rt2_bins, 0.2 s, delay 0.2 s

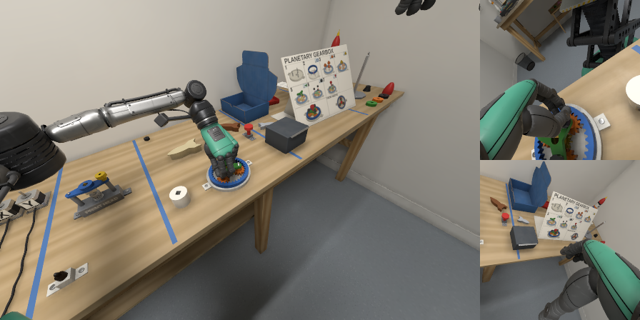R 519 -142 388, 1 1 -100, 99 16 1, 96, tips 15 -12 123, 21 106 124, 4 106 125, -13 107 122, -28 104 102. L 509 181 53, 0 0 -100, 60 80 0, 0, tips 30 -53 117, 23 -60 125, 6 -59 125, -11 -43 56, -22 -41 51. Base. Camera 203 23 386, 72 23 -65, 25 -97 -7

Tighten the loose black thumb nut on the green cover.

0 128 128 128 128 128 128 0 128 128 128 128 128 128 128 128 128 128 128 128 128 128 128 128 127 128 128 127 197 151 123 136 128 128 128 128 128 128 128 128 128 129 128 128 128 128 128 128
